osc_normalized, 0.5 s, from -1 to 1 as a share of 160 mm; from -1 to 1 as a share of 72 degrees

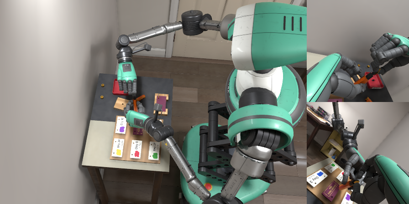R 505 -25 853, -15 47 -87, -23 84 50, 3, tips 18 33 107, 19 59 108, 7 44 74, -10 40 66, -21 39 60. L 497 0 821, 15 -87 -46, -98 -17 0, 10, tips 16 -31 126, 24 -57 126, 5 -56 126, -10 -43 57, -21 -39 54. Base. Camera 381 687 1988, 3 -52 -85, -99 -11 4

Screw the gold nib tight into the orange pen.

[0.000, -0.010, -0.006, -0.051, 0.168, -0.303, 1.00, 0.000, 0.017, -0.002, 0.006, -0.036, 0.001, 0.000, 0.000, 0.000, 0.000, 0.000, 0.000, 0.000, 0.000, 0.000, 0.000, 0.000, 0.000, 0.000, 0.000, 0.000, 1.00, 0.000, 0.000, 0.000, 0.000, 0.000, 0.000, 0.000, 0.000, 0.000, 0.000, 0.000, 0.000, 0.000, 0.000, 0.000, 0.000, 0.000, 0.000]
